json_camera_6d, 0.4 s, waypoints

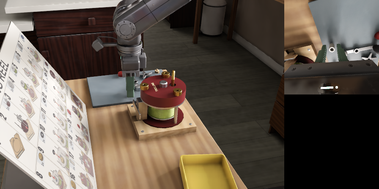R -36 -14 934, -1 85 53, -10 -53 84, 29. Camera 515, 1 -85 -53
{"arm": {"position": [-0.036, -0.014, 0.934], "rotation": [-0.995, 0.045, -0.088, -0.099, -0.529, 0.843], "gripper": 0.029}}

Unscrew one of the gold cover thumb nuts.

{"arm": {"position": [-0.034, -0.053, 0.909], "rotation": [-0.975, -0.126, 0.186, 0.224, -0.516, 0.827], "gripper": 0.029}}
